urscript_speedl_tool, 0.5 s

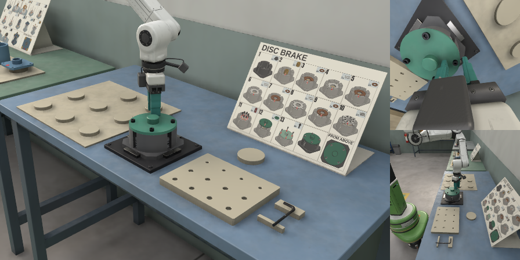R -108 543 1266, 0 100 0, -26 0 97, 36. Base. Camera 641, 1 43 90, 100 -3 0

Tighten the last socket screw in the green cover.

speedl(in_tool([0.040, -0.063, -0.162, 0.00, 0.00, 0.00]), a=5)
rq_move(157)
set_base([0.000, 0.000, 0.000])
